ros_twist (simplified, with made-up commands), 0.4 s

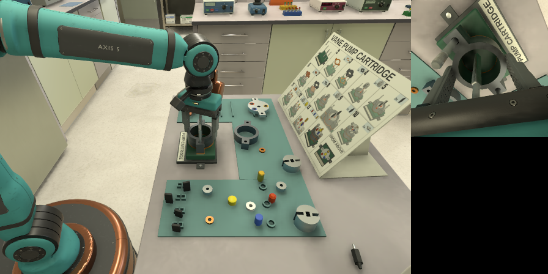R 586 162 62, 0 0 -100, -91 41 0, 77. Camera 609 -406 496, -1 78 -63, 100 0 -1

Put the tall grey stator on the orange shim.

twist: {linear: {x: 0.001, y: -0.001, z: -0.005}, angular: {x: 0.00, y: 0.00, z: 0.00}}
gripper: {position: 0.092}
